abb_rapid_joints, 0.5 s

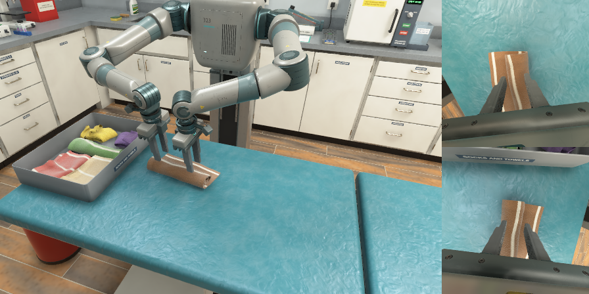R joints 73 24 -87 93 83 -90 -14, 568 -79 82, -17 1 -99, -98 13 17, 41. L joints 85 19 -105 88 94 -78 -30, 588 64 83, -16 3 -99, 98 -14 -16, 42. Torso joints 697. Base. Camera 1352 409 724, -79 -25 -56, -32 95 3
T_ROB_R: MoveAbsJ [72.9,24.2,-86.8,93.3,83.3,-89.7,-13.7], vmax, fine, tool0;
T_ROB_R: g_MoveTo 41.1;
T_ROB_L: MoveAbsJ [85.5,18.7,-105.4,87.6,94.4,-77.8,-30.0], vmax, fine, tool0;
T_ROB_L: g_MoveTo 42.2;
Set_torso [697.3];
Set_base [0.0,0.0,0.0];

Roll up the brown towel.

T_ROB_R: MoveAbsJ [69.2,17.2,-85.8,68.5,92.3,-93.3,-31.3], vmax, fine, tool0;
T_ROB_L: MoveAbsJ [78.3,8.9,-104.2,58.8,104.0,-88.0,-49.3], vmax, fine, tool0;
Set_base [0.0,-0.2,0.0];
